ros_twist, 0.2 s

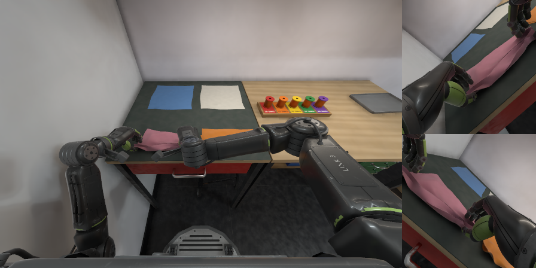R 462 71 851, 29 7 -96, 93 23 30, 20, tips 15 29 124, 21 64 125, 4 65 125, -13 64 122, -28 67 109. L 457 270 849, 28 -7 -96, -93 23 -29, 20, tips 15 -29 124, 21 -64 125, 4 -64 125, -13 -64 122, -27 -67 109. Base. Head 0 49. Camera 100 1 1324, 66 0 -75, 0 -100 0

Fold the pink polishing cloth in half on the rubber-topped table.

right_twist: {linear: {x: 0.000, y: 0.004, z: 0.007}, angular: {x: 0.00, y: 0.00, z: 0.00}}
right_gripper: {position: 0.029}
right_thumb: {thumb_x: 0.000, thumb_y: -0.016, thumb_z: 0.000}
right_index: {index_x: 0.000, index_y: 0.015, index_z: 0.001}
right_middle: {middle_x: 0.000, middle_y: 0.014, middle_z: 0.000}
right_ring: {ring_x: -0.003, ring_y: 0.019, ring_z: 0.000}
right_little: {little_x: 0.000, little_y: 0.014, little_z: 0.000}
left_twist: {linear: {x: 0.000, y: -0.001, z: 0.007}, angular: {x: 0.00, y: 0.00, z: 0.00}}
left_gripper: {position: 0.028}
left_thumb: {thumb_x: 0.000, thumb_y: 0.013, thumb_z: 0.000}
left_index: {index_x: 0.000, index_y: -0.014, index_z: 0.000}
left_middle: {middle_x: 0.000, middle_y: -0.014, middle_z: 0.000}
left_ring: {ring_x: 0.000, ring_y: -0.019, ring_z: 0.000}
left_little: {little_x: 0.000, little_y: -0.012, little_z: 0.000}
cmd_vel: {linear: {x: 0.000, y: 0.000}, angular: {z: 0.00}}
head: {pan: 0.00, tilt: 0.00}
